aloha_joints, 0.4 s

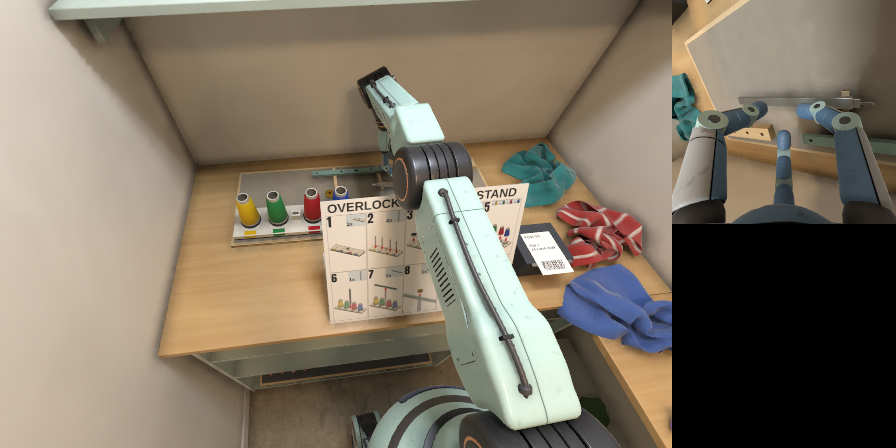R joints -2 72 27 -23 89 -39, 657 -80 89, -20 -40 -89, 68 60 -42, 37, tips 0 -30 147, 21 12 147, -21 12 147. Torso joints 315. Base. Camera 41 201 707, 58 -7 -81, -12 -99 0
[-0.029, 1.258, 0.479, -0.408, 1.559, -0.677, 0.26, 0.000, -0.030, 0.147, 0.021, 0.012, 0.147, -0.021, 0.012, 0.147, 0.315, 0.000, 0.000, 0.000]

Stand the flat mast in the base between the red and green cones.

[-0.064, 1.241, 0.567, -0.537, 1.517, -0.838, 0.17, 0.000, -0.022, 0.145, 0.015, 0.008, 0.145, -0.014, 0.008, 0.145, 0.315, 0.000, 0.000, 0.000]
